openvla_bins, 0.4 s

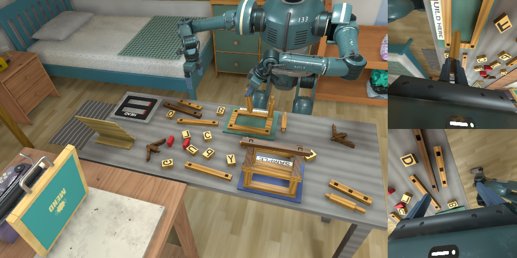R 6 -250 1438, 12 70 71, 45 -67 59, 110. L 247 -165 1281, -26 52 82, -50 65 -57, 11. Base. Camera 1001, -12 -70 -70

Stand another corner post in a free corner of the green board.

128 128 128 128 128 128 255 99 116 162 137 89 123 0 128 128 128
